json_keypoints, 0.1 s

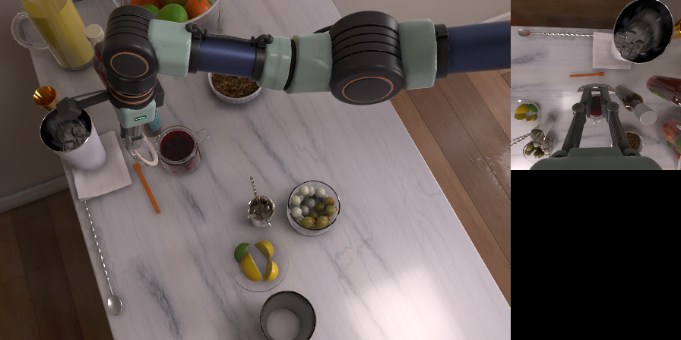R 656 -255 165, 26 2 -96, 7 -100 0, 14. Base. Camera 591 149 912, -13 -33 -93, -92 38 0
{"arm": {"points": [624.5, -257.1, 281.0, 654.9, -237.9, 165.2, 657.4, -272.3, 165.3]}, "base": [0.0, 0.0, 0.000]}

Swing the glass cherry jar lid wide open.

{"arm": {"points": [624.2, -257.2, 280.8, 654.6, -234.6, 165.1, 657.6, -275.8, 165.2]}}
